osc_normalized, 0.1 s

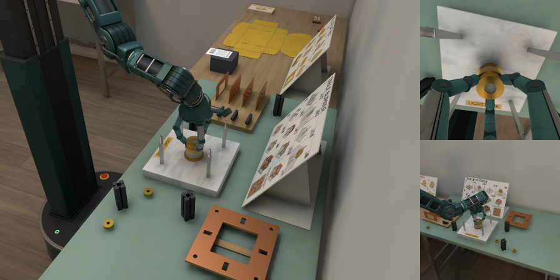R 545 -134 89, 0 0 -100, -34 -94 0, 43, tips 0 -29 151, 26 15 152, -25 15 152. Base. Camera 837 -935 768, -23 75 -62, 94 33 5

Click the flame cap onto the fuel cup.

[0.000, 0.000, 0.000, 0.000, 0.000, 0.000, 0.39, 0.000, 0.000, 0.000, 0.009, 0.005, -0.005, -0.009, 0.004, -0.004, 0.000, 0.000, 0.000]
